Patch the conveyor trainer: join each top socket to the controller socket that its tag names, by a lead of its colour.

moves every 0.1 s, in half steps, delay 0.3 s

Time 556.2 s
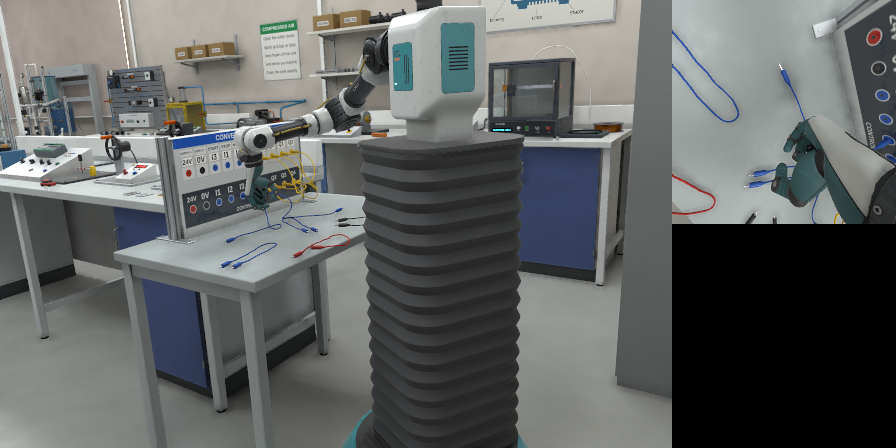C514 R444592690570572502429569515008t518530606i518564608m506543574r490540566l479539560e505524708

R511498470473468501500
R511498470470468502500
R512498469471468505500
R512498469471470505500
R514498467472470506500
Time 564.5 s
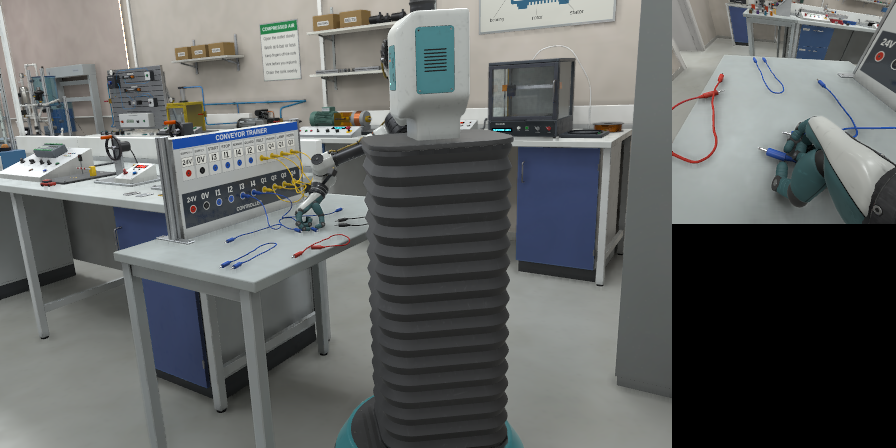C514 R474620701522587457411500454007t518531606i518563607m506543574r490540566l479539560e553539724

Ri499502500
hold
Rt499500501
hold
Rt500504501i500496501
hold
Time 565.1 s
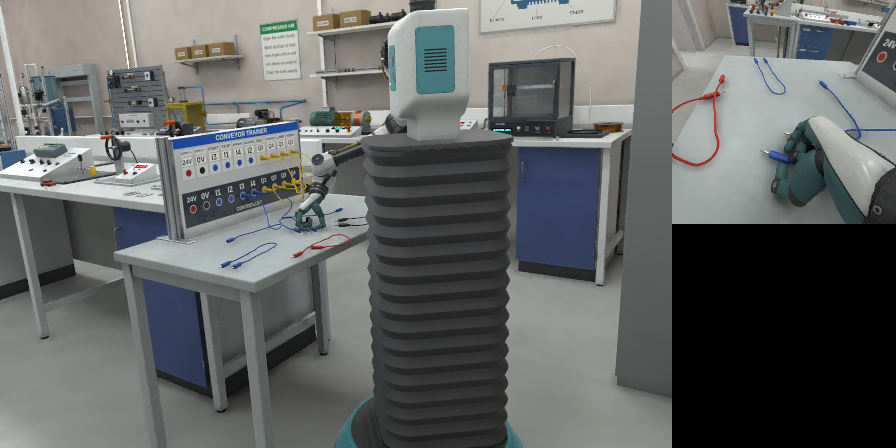C514 R475620699522587457411500454009t517529606i518564607m506544574r490540566l479539560e553540723

Rt500504500
Rt500503500i501495500
Ri501495500
Rt500498500i501495500
Rt500500499i500499499
Rt500505497i501495497m500500497r500501498l500501498
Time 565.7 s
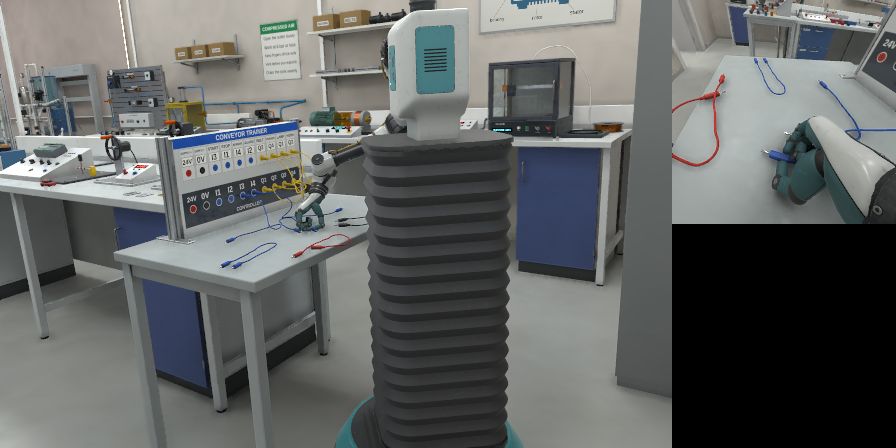C514 R474620699522587457411500454003t518534606i518560608m506544574r490540566l479539560e553540723

Rt500510495i501492495r500500497l501500497
Rt501511495i502490495m500500497l501500497
Rt501511495i502489495m500500497r500500497l501500497
Rm500500497r500500497
R500500497t501511495m500500497r500500497l500500498
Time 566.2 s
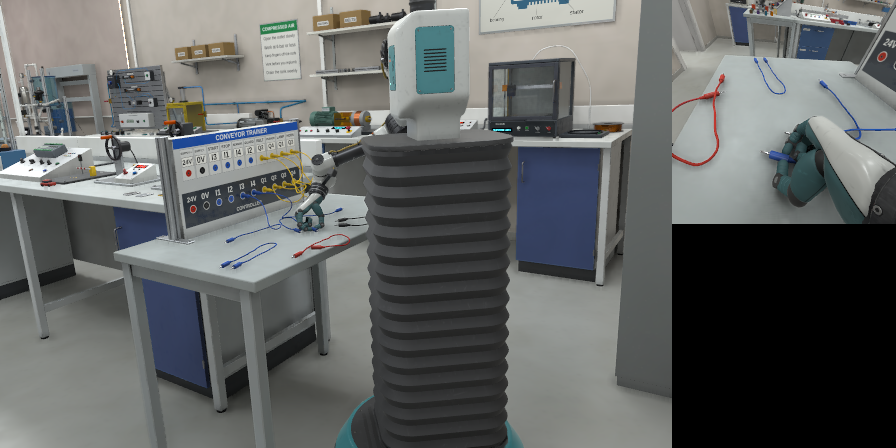C514 R475620699522587457411500454000t518535605i519557607m506544572r490541564l479539558e553540723

Ri499488493m500500497r500500497l500500498
hold
Rm500500497r500501497l500501498
hold
Ri502490494m500500497l500501498
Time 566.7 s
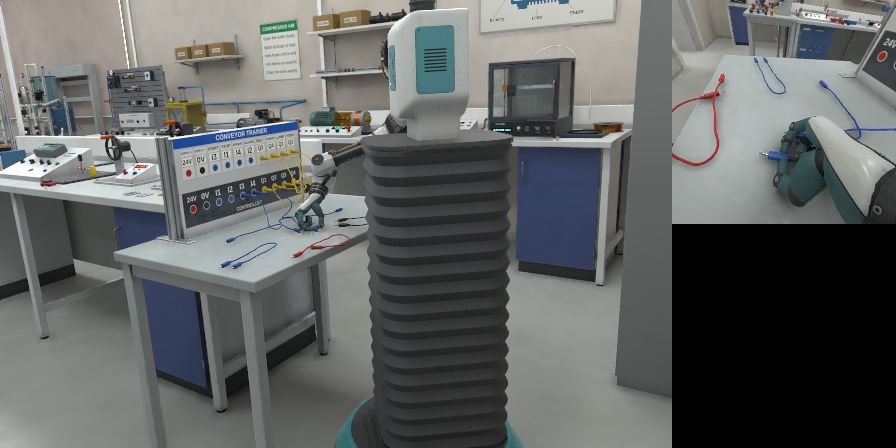C514 R475620699522587457411500454000t518535605i521557608m506544568r490540560l479539554e553540723

hold
Rm500501498r499501499l500501499
hold
R501498498
R501492498t502511495r500502499
R501482498
R500470497t502507497i502493496
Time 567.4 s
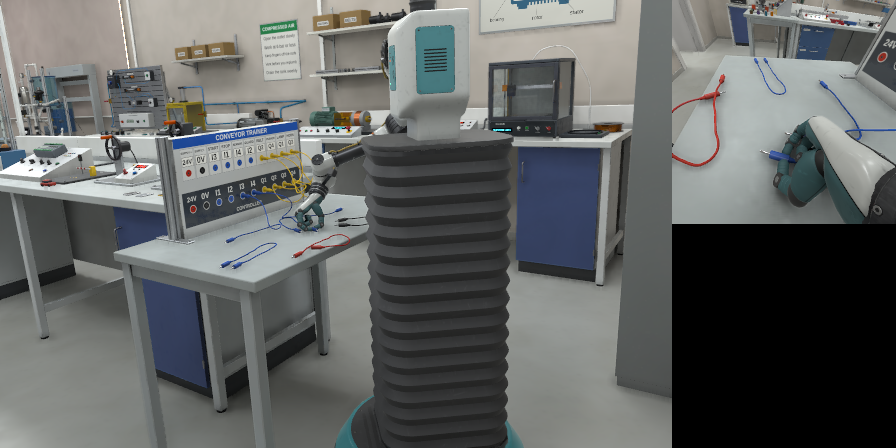C514 R475620699522587457411500454000t518535605i519556607m506545563r490542556l478541551e553540723

R497454497501500496500t502504498i501496498l500501499
R496438499502498488500
R490418500501498480500t501504498
R483398502503500471500t500506498i500494497
R476390504506508467500t500507497i501493496
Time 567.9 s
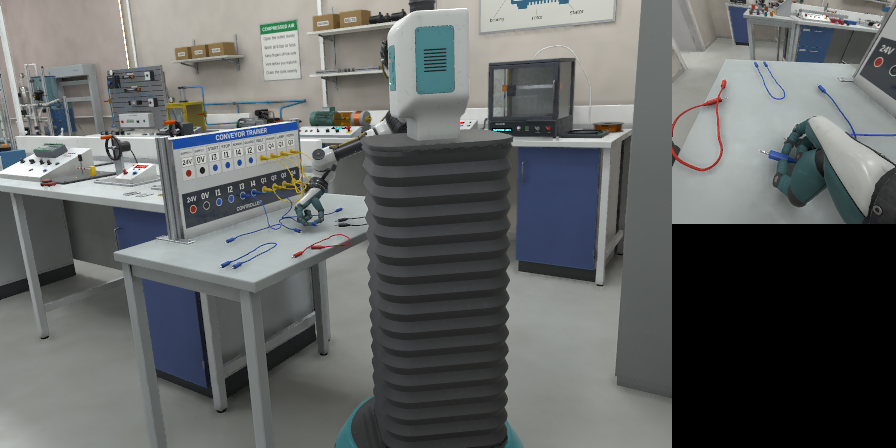C514 R475614699523587457411501454001t519535606i519556608m506545563r490543556l478542551e554536726

R472394506509516466500t501508496i502492495
R472416506509526469500t501510496i502491495
R472442509509532473500t502511495i502490494
R477466510508536478500t501509496i501491495
R480482512505538481500t501505498i500494497
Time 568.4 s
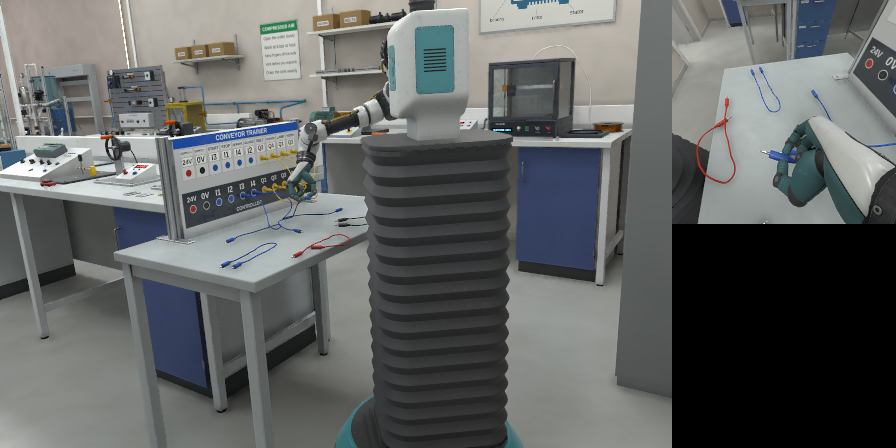C514 R471591701541582459411524460001t518535606i519556607m506545563r490543556l478542550e548520737

R480492512504540483500t501504498i500495497
R478498511501542486500
R477500510502542488500
R477500510500542490500
R475500508499542492500
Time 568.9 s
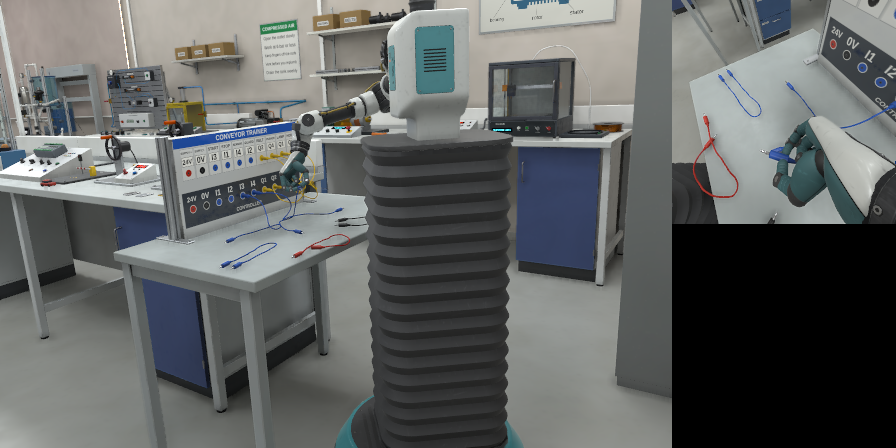C514 R465585703541577450409541489001t518535606i519557608m506545563r490543556l478542550e545514740

R474502510501544493500
R474502510499544494500
R472502509499544494500
R471502507500542497500
R470502509501544498500
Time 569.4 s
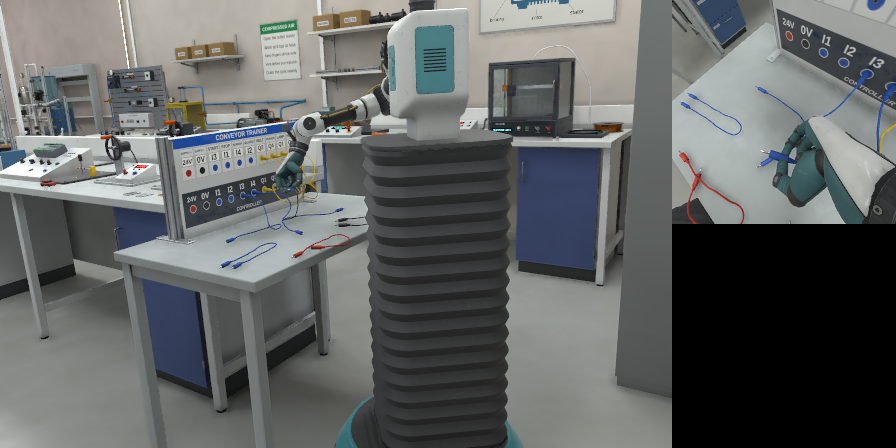C514 R459586706526574438415548521001t518535606i519556607m506545563r490543556l478542550e546516739

R468500510502544501500
R468498510502544501500
R468498510502544501500
R468498510503544503500
R468498510505542504500
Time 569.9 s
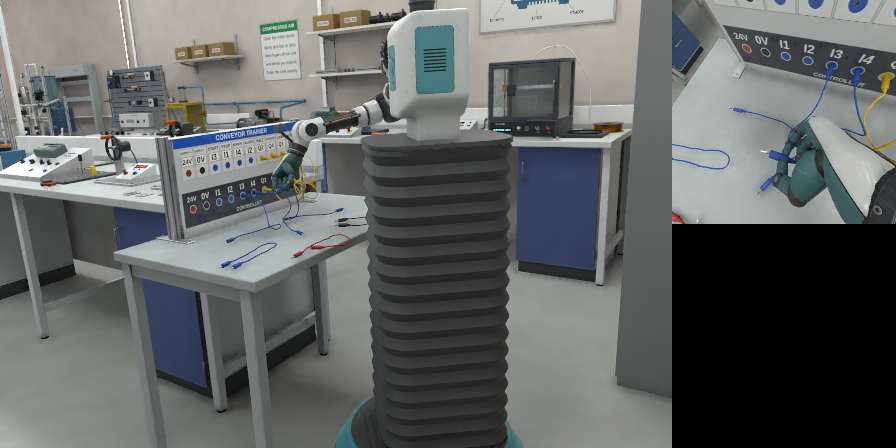C514 R451587708504574432428549549001t518535606i519556607m506545563r490543556l478542550e547522736

R471496510506542505500
R473496511507544503500
R476494511509544505500
R477496510507542503500
R478496511507542503500t501506498i501494497
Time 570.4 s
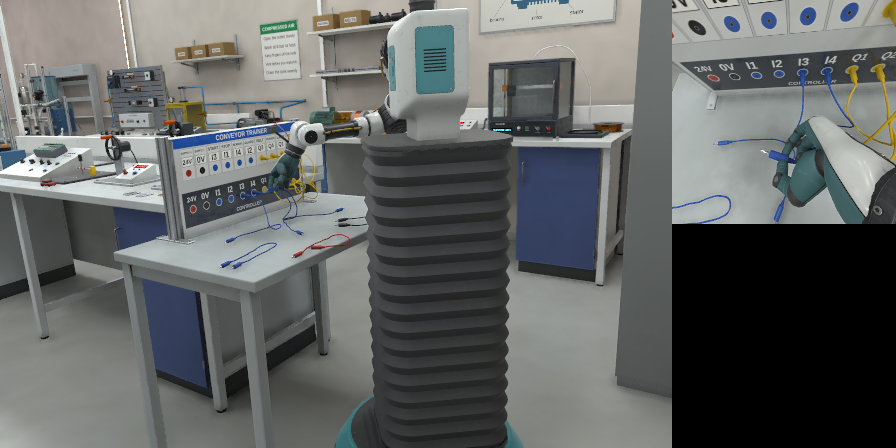C514 R444587711482575436446546570001t518535606i519556607m506545563r490543556l478542550e548532730

R478496511506544502500t501505498i501495497
R481494511506544502500
R481494508506542502500t500506498i501494497
R479494506507542501500t500505498i501495498
R478494505504544501500
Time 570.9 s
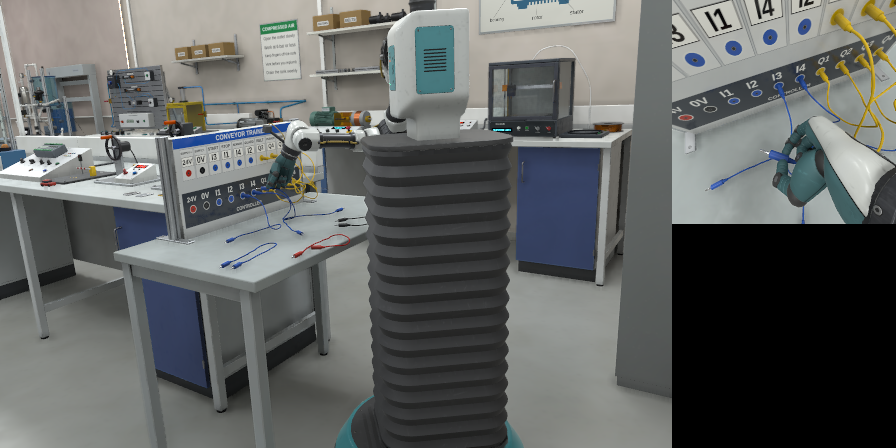C514 R437586715457577453476540588001t518535606i519556607m506545563r490543556l478542550e546545718

R476492501503544500500t501505498i501495497
R473496499501544498500
R468502492501542496500
R465514492501542493500
R464528494501540486500
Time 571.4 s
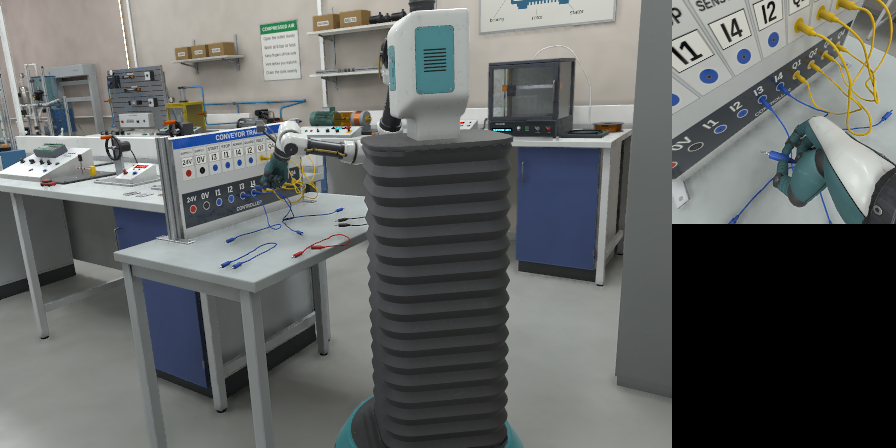C514 R431585718444578474508537592001t518535606i519556608m506545563r490543556l478542550e537555703

R462538508504538483500
R463542524509536479500
R468540536512530479500
R474534533511524480500t501506498i501494497
R484524520507516485500t501507497i501493496
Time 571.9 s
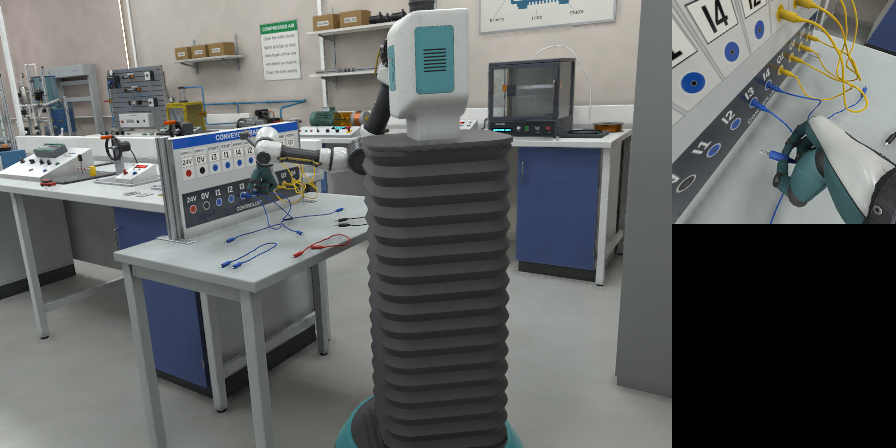C514 R423591719446584493541533585001t518535606i519556608m506545563r490543556l478542550e518557686

R494510508t502509496i502492495
Rt501507497i501493496
Rt501504498i501495497
hold
R500496500502500501500
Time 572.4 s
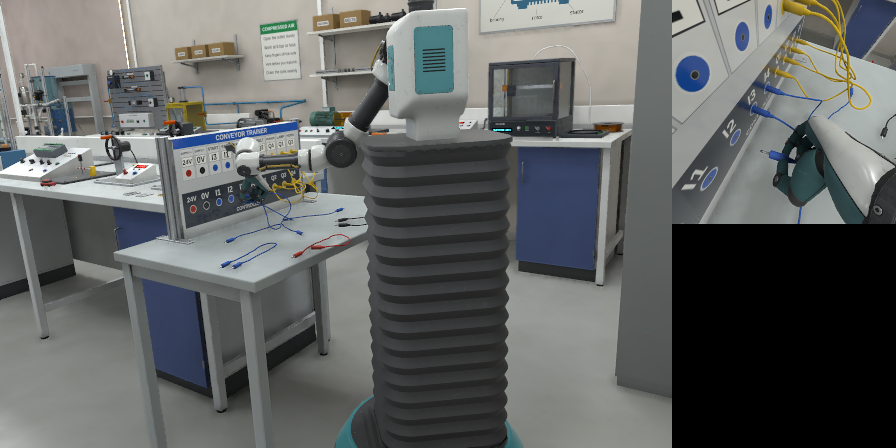C514 R418598725457590506557522579000t518535606i519556608m506545563r490543556l478542550e502550680

R492494507505504507500
R484490513510506513500
R476490520508506512500
R474494520
R475494518
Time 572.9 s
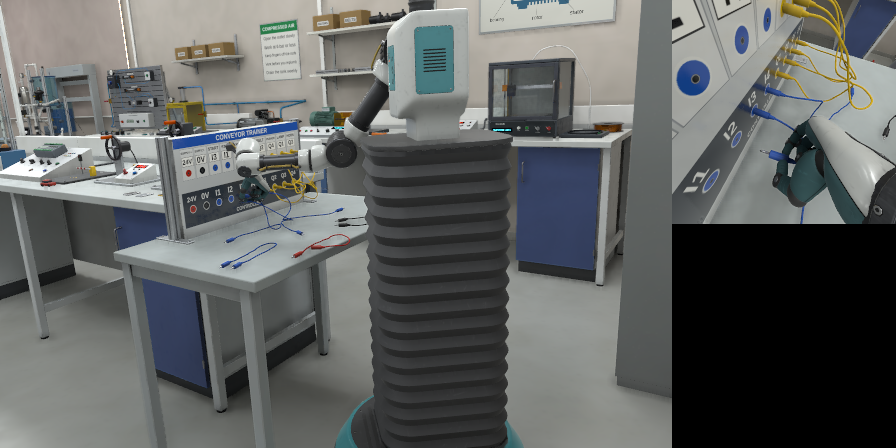C514 R417598726454589508557522579001t518534606i519556607m506545563r490543556l478542550e502550680

R480496515
hold
R497496503
hold
hold
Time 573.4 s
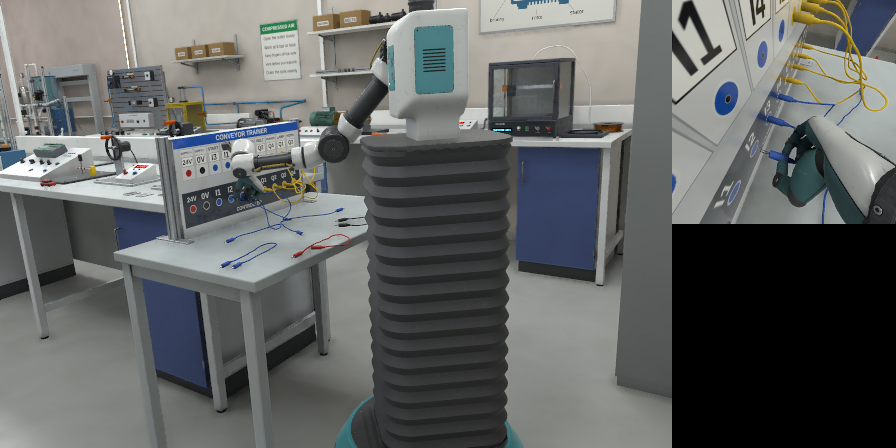C514 R411597731451586512558522578001t518534606i519556607m506545563r490543556l478542550e497546680

R498494499
R494494501
R493494502
R493496505
hold
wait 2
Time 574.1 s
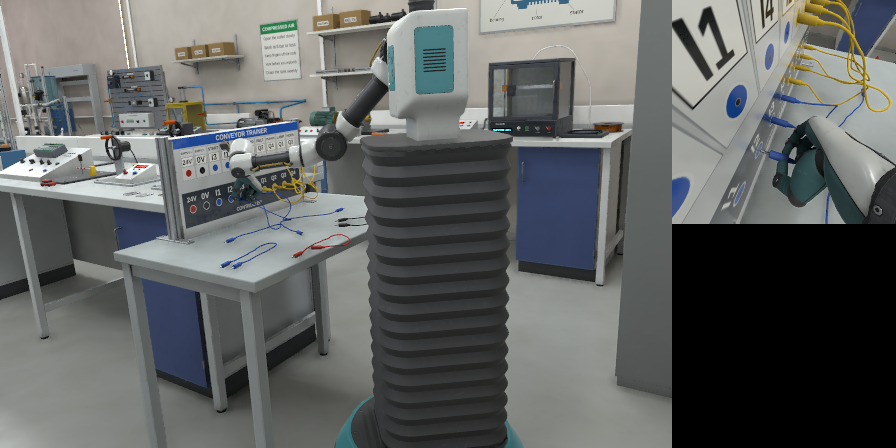C514 R410597731451587512558522578001t518534606i519556607m506545563r490543556l478542550e495544680

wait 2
R501496498
R498496499
R497496500
R496496502502500501500
R495496503502500504500
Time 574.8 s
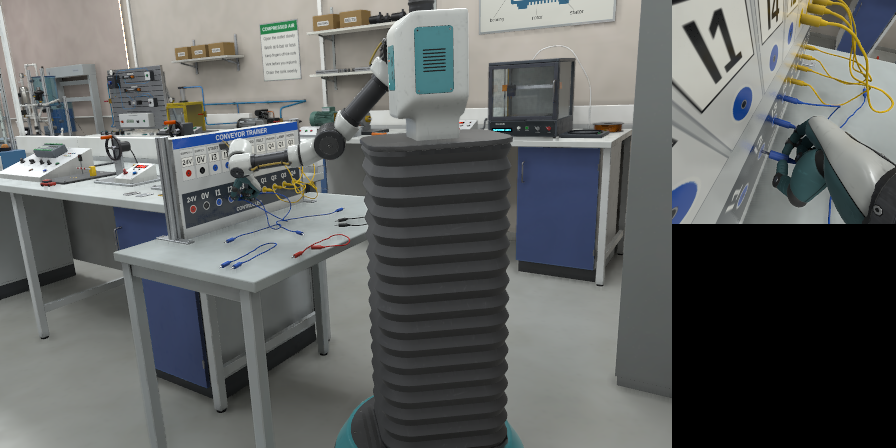C514 R409597732451587512558522578001t518534606i519556607m506545563r490543556l478542550e494544681

R493496505503500505500t501506497i501494497
R493496505t501507497i501493497
R493496505503500503500t502508497i502492496
Rt502509496i502491495
Rt502511495i502490494
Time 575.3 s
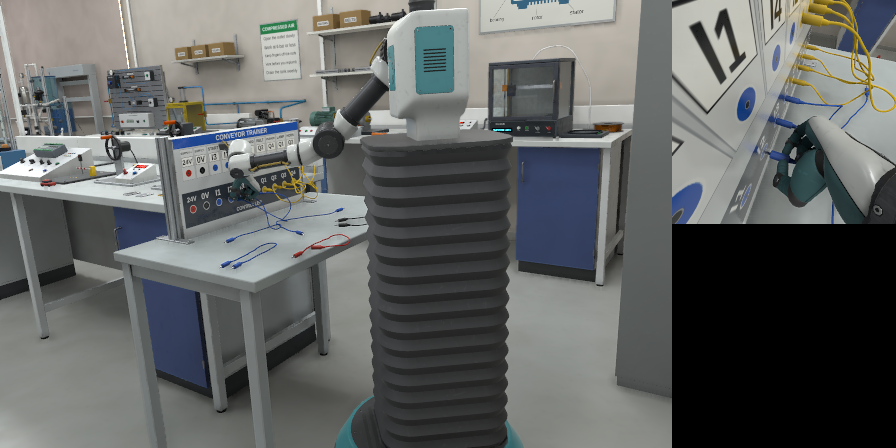C514 R408597733450586512558522579001t518535605i519556607m506545563r490543556l478542550e493543680

Ri502489493
Rt502512495i502488493
hold
R496494499
hold
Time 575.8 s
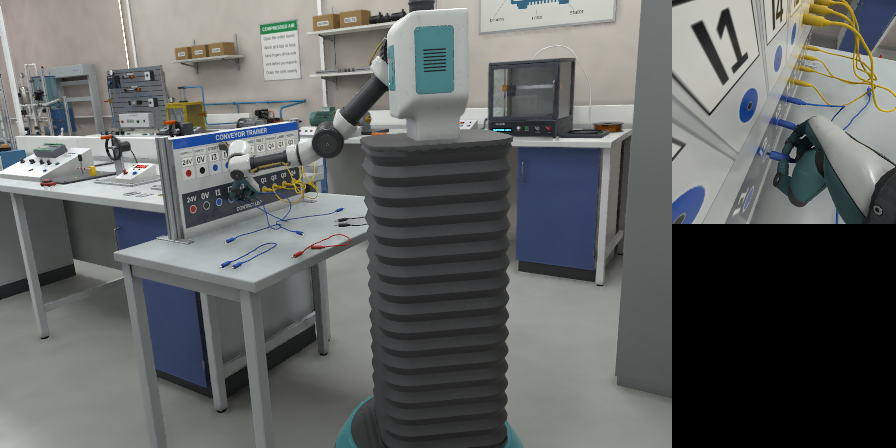C514 R407598733449585514558522579000t518535605i520557608m506545563r490543556l478542550e493542680

hold
hold
Rt504518490i504482488m500500501r500500501l501499501
R496494502t506525483i506476481
R492494504t506526482i506475480
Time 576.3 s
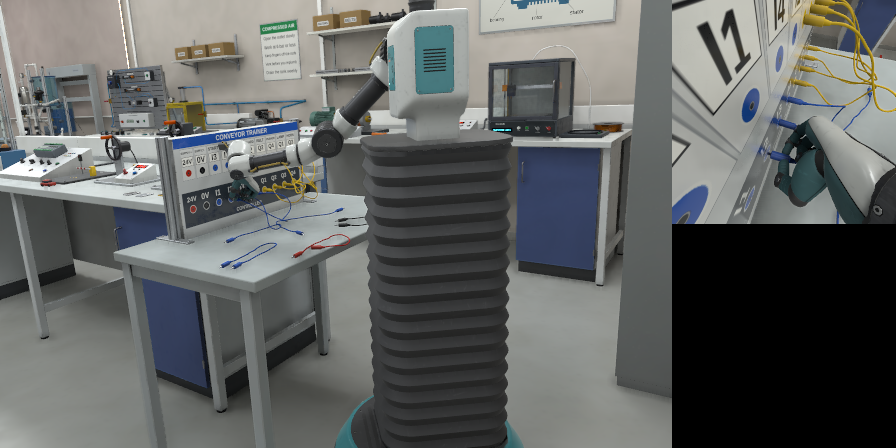C514 R407598733449585514558522579000t517536606i519557608m506545563r490543556l478542550e492542680

R488492506m500500499
R485490509500500503500r500500499
R482490509
R480490512
R479488514t506525483
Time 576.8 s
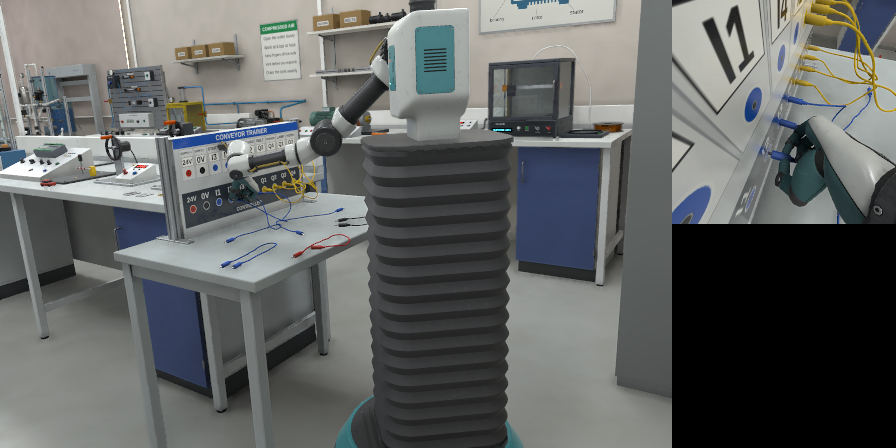C514 R406598733449585513558522579000t516537605i518557608m506545563r490543557l479541551e491541680

R479488514
hold
R481490511
hold
hold
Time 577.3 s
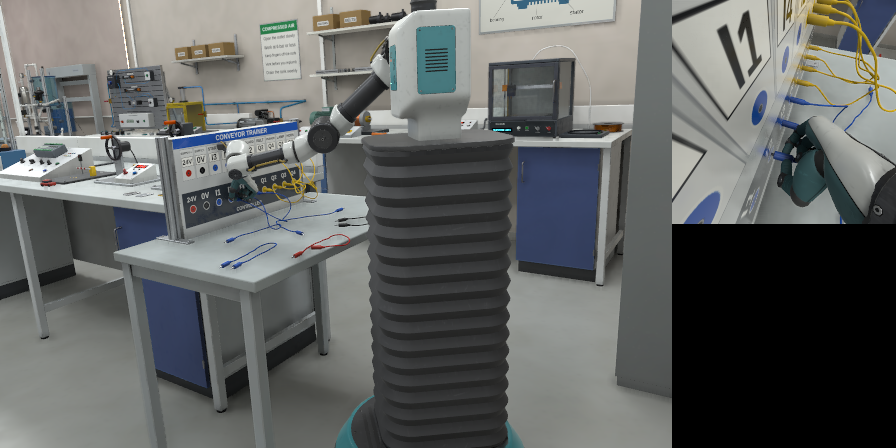C514 R405598734449585514558522578000t513538604i518557608m506545562r490543556l479541551e489539680

hold
R487490507t504513493i503485491
R492490504t501500500i500499500
R497490500t500498500i500502500
R501492496t501496501i500503500
R510498488t500497500i500502499
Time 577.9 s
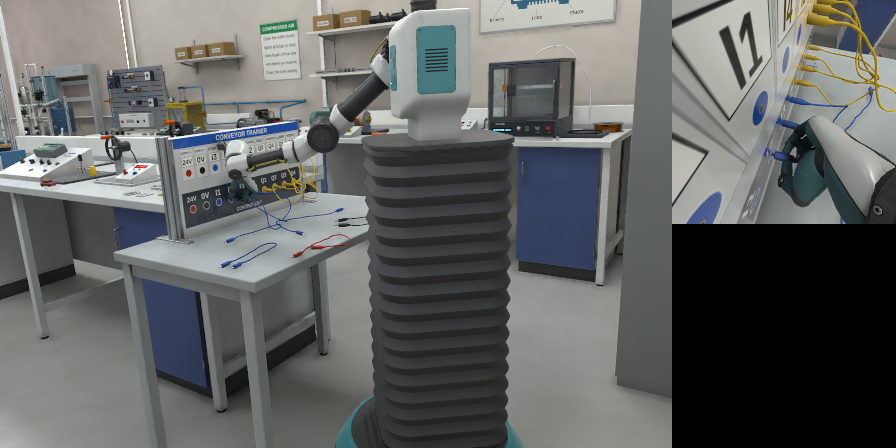C514 R405597734449585514558522578000t512537604i519557608m506545562r490543556l479541551e489538680

R517500483
R519498482t500501500
R519500482500498500500
R515500484t500501500
R514502486
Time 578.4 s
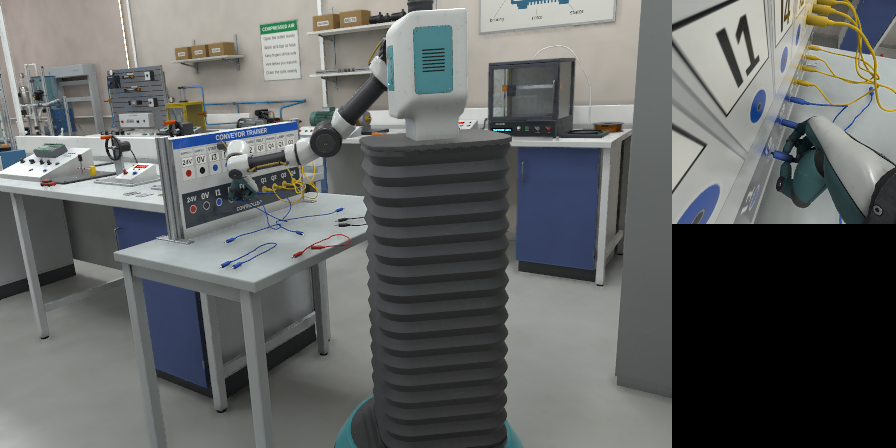C514 R406597733448585514557523579004t513533604i518561608m506545562r490543556l479541551e492542680

hold
Ri500501500m500500501r500500501l500500501
R503496497t503499501m500499506r500497503l500499502
Rt504498501m500499508r500498506l500498505
Rm500498507r500499504l500499503
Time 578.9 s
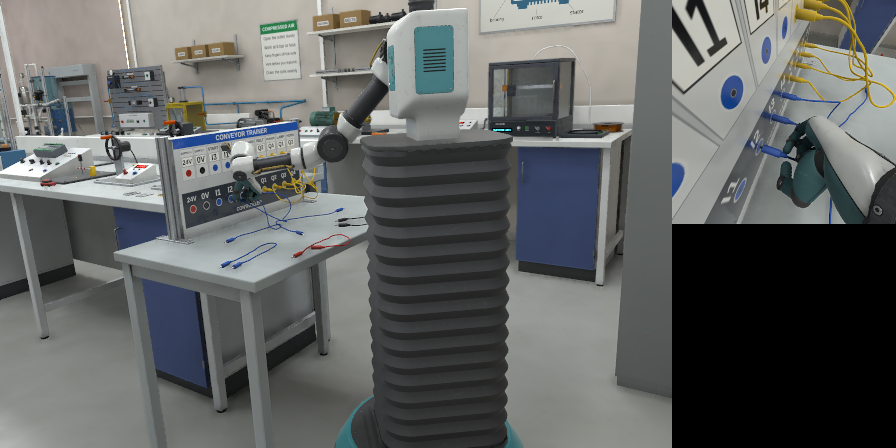C514 R409598730448585513557523579003t513535605i518561608m506545563r490543556l479541551e496546680

R503496500t502504501i500495500m500500507r500499507l501499506
Rt501504501
R503496503i500495500
Rt501502500i500499500l500500501
hold
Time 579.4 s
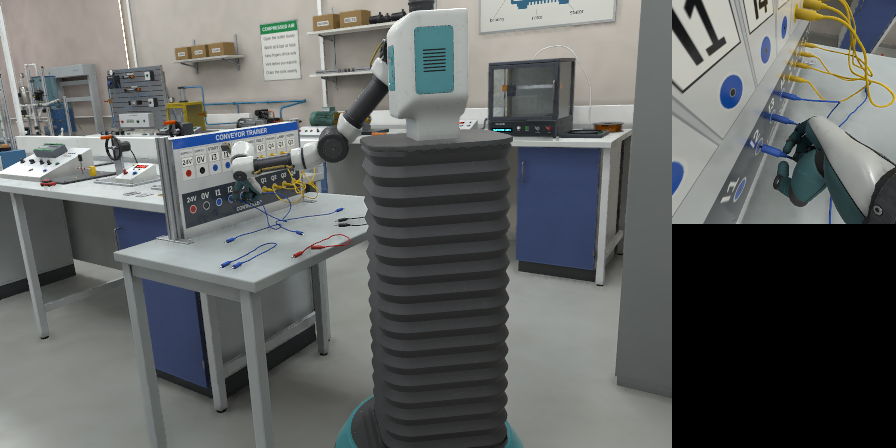C514 R409598730448585513557523579001t517535606i518559608m507543573r490540564l479539557e496546680

Rt500497500i500499500
R498494499t501503497i502493496m500500498r500501499l500500499
R497494500t502510493i503487492m500500497r500500497l500500497
R494494501t502515491i503484490m500500497l501500497
R490492502m500500497r500500497
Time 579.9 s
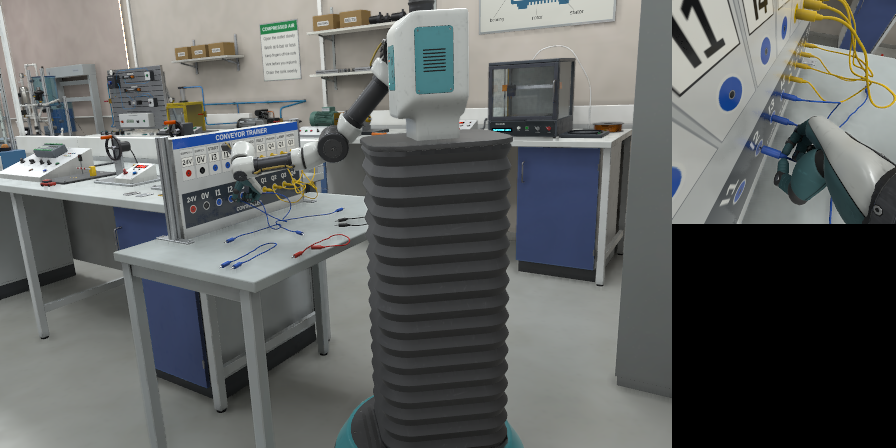C514 R409598731448585513557523579000t517536606i518557608m507543574r490540566l479539559e496546680

R486492504m500500497r500500497l501501498
R482490506t502514492m500500497l500500498
R481488508i503486492m500500497r500500497l500500498
R480488509502498501500m500500497r500500497l500500498
R480488509
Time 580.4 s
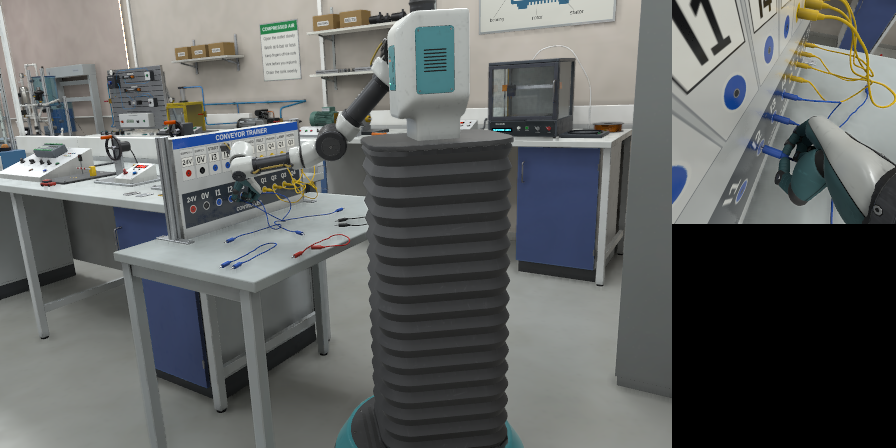C514 R409599731449585513557522579000t517539604i519554606m507544569r491540562l479540556e495544680

Rm500500497r499501498l500501498
hold
hold
R489490501m500501498r500501498l500501499
R494490498
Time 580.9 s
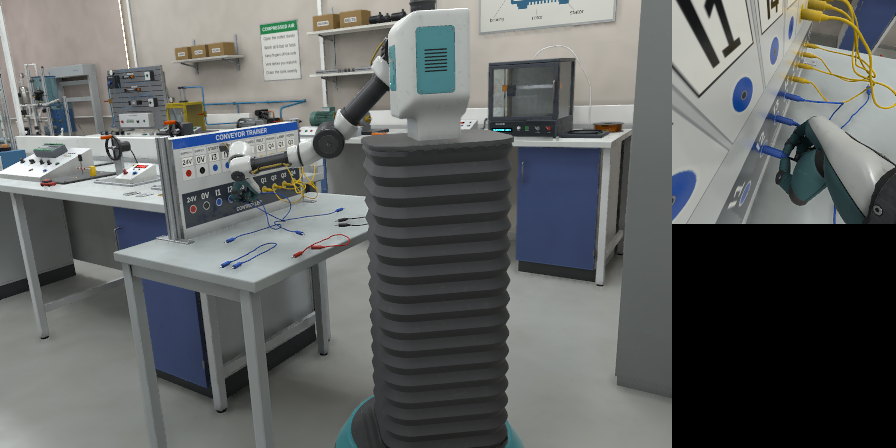C514 R408599732449585513557522579000t517539604i519554606m507544565r490540558l479540553e493543680

R498492496
R501492493i503485491r500502499l500501499
hold
R499492494
hold
hold
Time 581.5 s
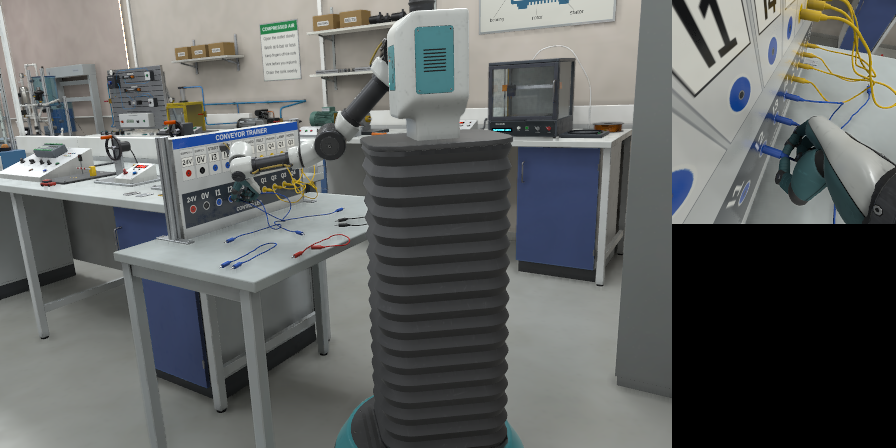C514 R408599731449585513557522579000t517539604i519554607m507545563r490542556l478542551e494544680

Rt502512493i503487492m500500501r500500501l500499501
R497492497t501504498i501495497m500499505r500499504
Rt500495501i499506500m499501507r500497509l501497505
R500490497t500491503i499509501m500499505r500499506l501498508
R503488497t500490503i499509501m500500502r500499503
R507484498t500494501i499507500m500498505r500500502
R511478499t500499500i500502500m500500505
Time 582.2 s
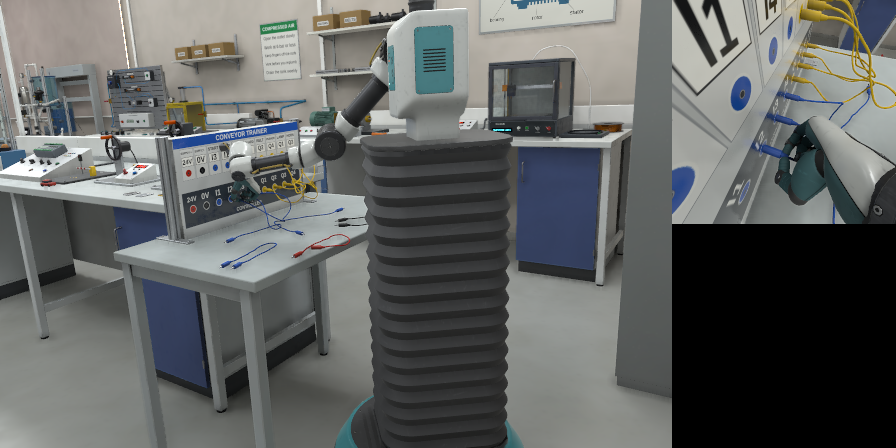C514 R408598731449585513557522579000t518538605i519556607m507544567r490541560l478541552e494544680

R515470497r500500502
R527462483499494502500i500498500r500500502
R539456467496486502500
R560456451493476497500
R575460442488470493500
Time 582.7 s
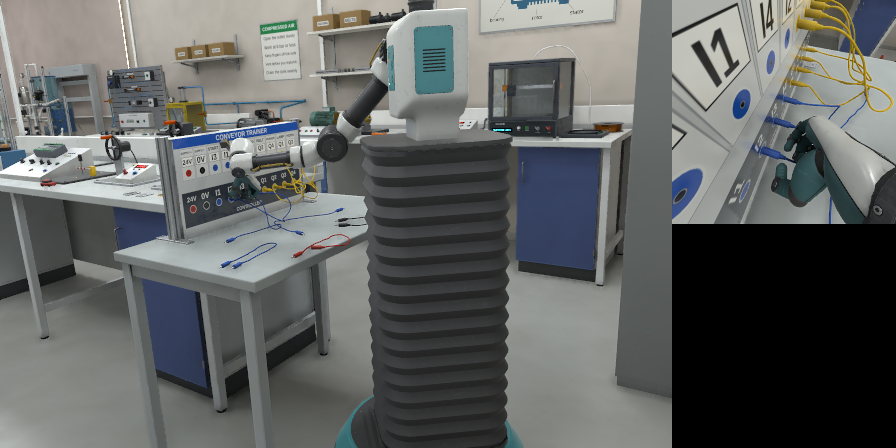C514 R409595731448585513557522579009t517530607i518565608m506543574r490540565l479539559e496546680

R574476444486464489500
R565492452486460486500
R552504465488458486500
R542508477491458485500
R530506488494458488500
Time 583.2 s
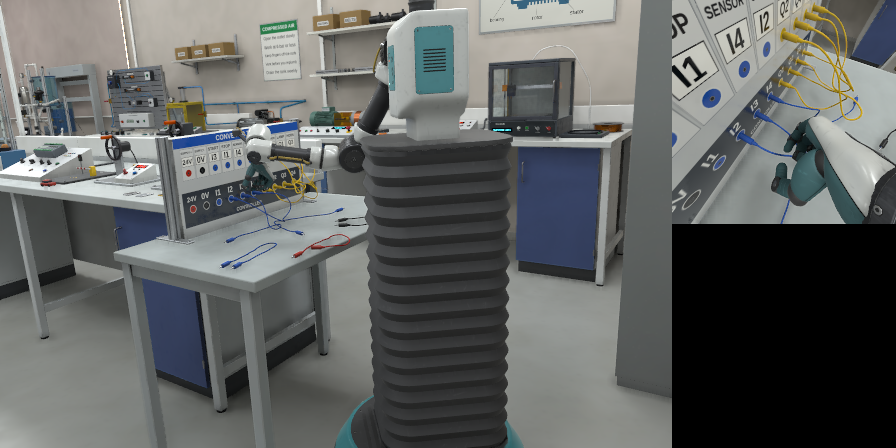C514 R422586720450587498542526587008t517531607i518563608m507544574r490540566l479539559e514556684

R521500496496458489500
R517498498496458492500
R515498497496458492500
R513500493498456493500
R512500489498456493500
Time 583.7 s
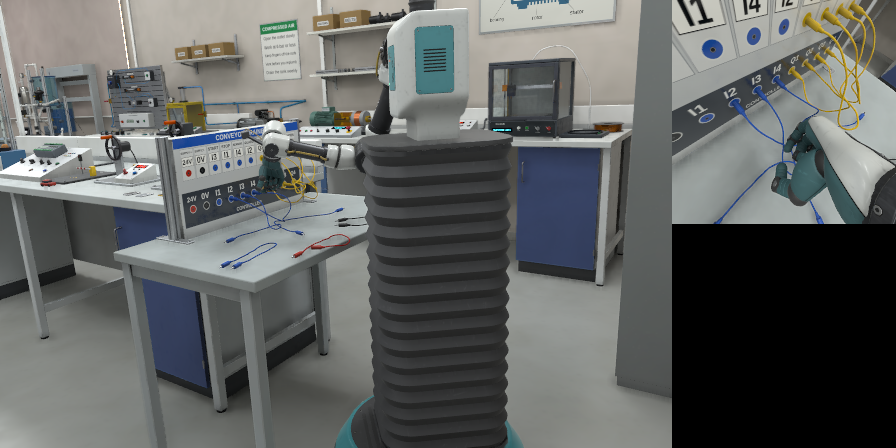C514 R432588715464591477513529595008t517531607i518563608m507544574r490540566l479539559e524557691

R512500489497456495500
R513500487497456495500
R513502487497456495500
R513504484497456495500
R511504486497456495500
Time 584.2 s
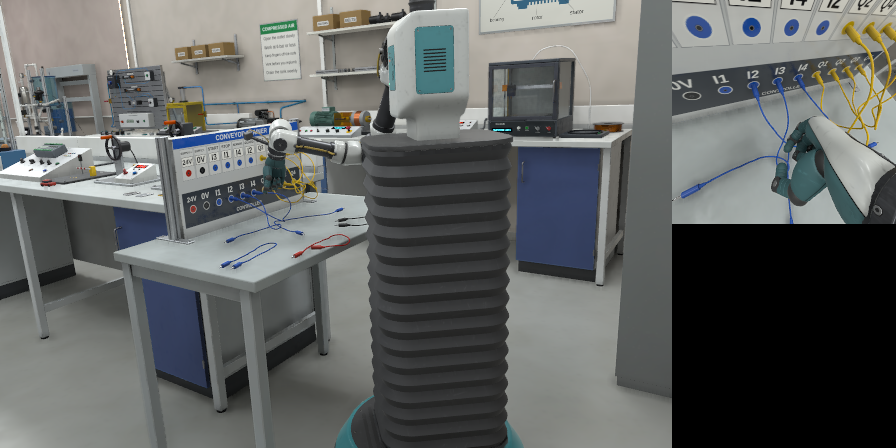C514 R436589713480592465481532593008t517531607i518563608m507544574r490540566l479539559e530555699

R513504487498456496500
R513504490498456496500
R513506490500456497500
R513504490498456499500
R513506490498458499500
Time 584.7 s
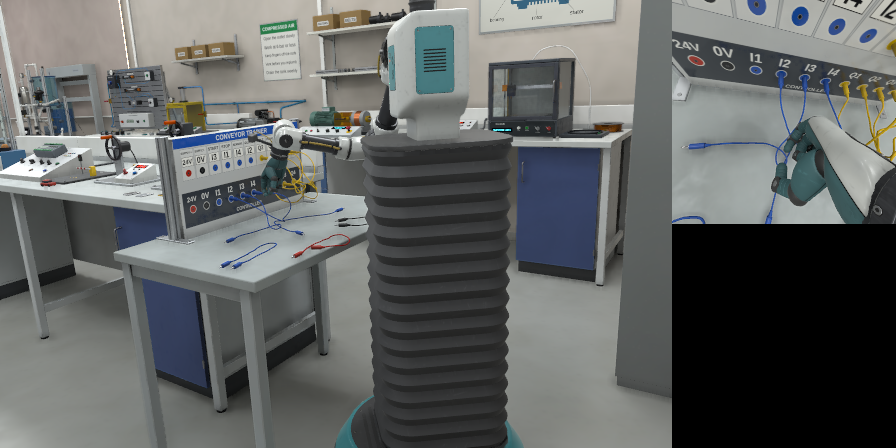C514 R439590710499591459451535580008t517531607i518563608m507544574r490540566l479539559e533553705

R513504490496456499500
R512506489496456499500
R514506488494456501500
R514508488496458502500
R514508488496456502500
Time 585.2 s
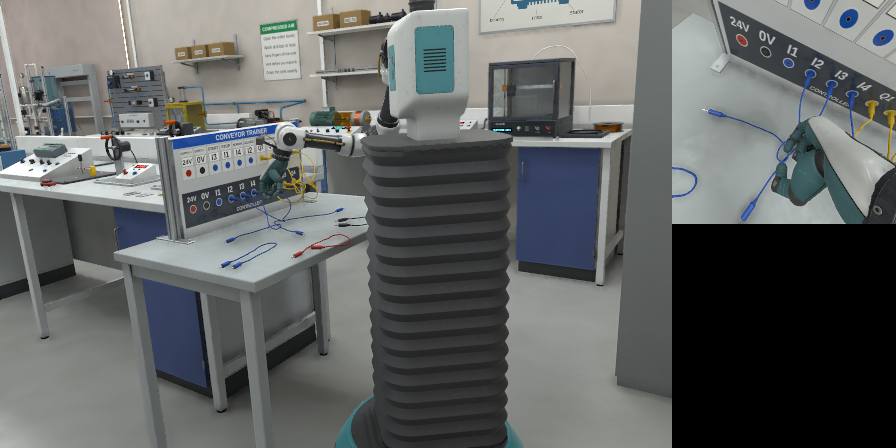C514 R443592708515590460427537557008t517531607i518563608m507544574r490540566l479539559e535550710

R514510488495456503500
R514510488493456505500
R514510488492458507500
R516510487491458508500
R516512487491458508500
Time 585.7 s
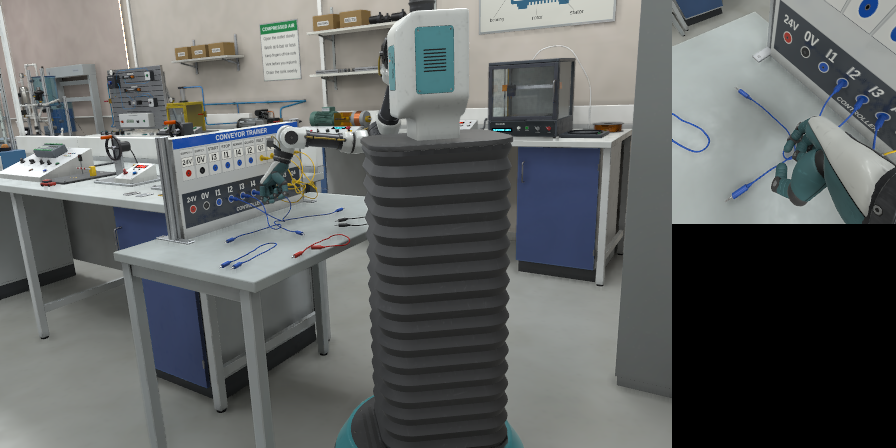C514 R447595706528589465411538525008t517531607i518563608m507544574r490540566l479539559e536547714

R516514487490458510500
R514514486487460510500
R515514484486460512500
R518514484484462513500
R518516484485462516500
